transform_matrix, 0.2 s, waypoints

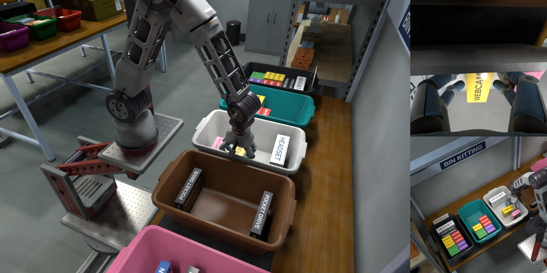R 669 58 79, -7 22 -97, -100 -4 7, 57, tips 18 -37 146, 18 36 146, -18 36 146, -18 -36 147. Base. Camera 836 -613 731, -31 70 -64, 92 40 0
matrix: 0.023 -0.997 -0.074 0.669 -0.976 -0.038 0.216 0.058 -0.218 0.068 -0.974 0.079; gripper: 0.057; thumb: 0.018 -0.037 0.146; index: 0.018 0.036 0.146; middle: -0.018 0.036 0.146; ring: -0.018 -0.036 0.147
base: 0.000 0.000 0.000

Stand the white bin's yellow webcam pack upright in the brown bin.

matrix: 0.023 -0.997 -0.073 0.669 -0.976 -0.038 0.216 0.058 -0.218 0.067 -0.974 0.075; gripper: 0.058; index: 0.018 0.037 0.146; middle: -0.018 0.037 0.147; ring: -0.018 -0.037 0.147
